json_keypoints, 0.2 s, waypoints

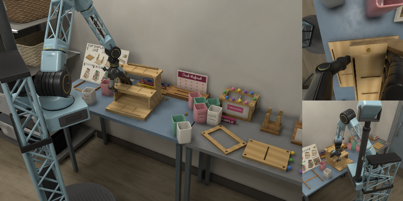R 493 264 122, 1 0 -100, 91 40 1, 97, tips 0 -16 174, 30 100 173, 0 104 171, -30 108 169. Base. Camera -137 -1249 1020, 43 74 -52, 85 -52 -3
{"arm": {"points": [492.2, 264.0, 241.5, 440.0, 240.4, 121.0, 546.7, 287.7, 122.1], "thumb": [0.0, -15.5, 173.9], "index": [30.3, 100.0, 173.1], "middle": [0.0, 104.5, 170.6], "ring": [-30.3, 107.9, 168.6]}, "base": [0.0, 0.0, 0.000]}

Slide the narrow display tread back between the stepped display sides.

{"arm": {"points": [493.2, 264.5, 241.1, 432.0, 236.4, 120.3, 557.2, 292.4, 121.8], "thumb": [0.0, -24.8, 170.9], "index": [30.3, 115.2, 164.3], "middle": [0.0, 115.8, 163.3], "ring": [-30.3, 115.2, 164.1]}}
